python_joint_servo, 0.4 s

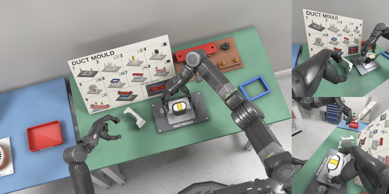R joints 56 13 -28 44 77 -98 -48, 517 -115 79, -47 16 -87, 29 96 2, 84, tips 15 -4 124, 24 95 125, 6 95 125, -10 43 56, -22 42 51. L joints 38 36 -24 82 88 -68 9, 529 165 141, -25 -70 -67, -94 34 0, 49, tips 15 -15 125, 24 -79 126, 6 -79 125, -10 -40 66, -21 -39 60. Torso joints 366. Base. Camera 45 136 1641, 34 -9 -94, -49 -87 -10
right.servo_j([0.984, 0.227, -0.486, 0.772, 1.347, -1.715, -0.842])
right.gripper.move(0.084)
right.move_thumb(0.015, -0.004, 0.124)
right.move_index(0.024, 0.095, 0.125)
right.move_middle(0.006, 0.095, 0.125)
right.move_ring(-0.010, 0.043, 0.056)
right.move_little(-0.022, 0.042, 0.051)
left.servo_j([0.664, 0.620, -0.422, 1.425, 1.536, -1.179, 0.154])
left.gripper.move(0.049)
left.move_thumb(0.015, -0.015, 0.125)
left.move_index(0.024, -0.079, 0.126)
left.move_middle(0.006, -0.079, 0.125)
left.move_ring(-0.010, -0.040, 0.066)
left.move_little(-0.021, -0.039, 0.060)
torso.move(0.366)
base.move(0.000, 0.000, 0.000)

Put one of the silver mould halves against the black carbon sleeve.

right.servo_j([0.982, 0.228, -0.485, 0.775, 1.346, -1.715, -0.839])
right.move_thumb(0.015, -0.005, 0.124)
right.move_index(0.024, 0.096, 0.125)
right.move_middle(0.006, 0.097, 0.125)
right.move_ring(-0.010, 0.042, 0.056)
right.move_little(-0.021, 0.042, 0.051)
left.servo_j([0.694, 0.630, -0.525, 1.562, 1.266, -1.128, 0.429])
left.gripper.move(0.077)
left.move_thumb(0.015, 0.002, 0.125)
left.move_index(0.024, -0.095, 0.126)
left.move_middle(0.006, -0.095, 0.125)
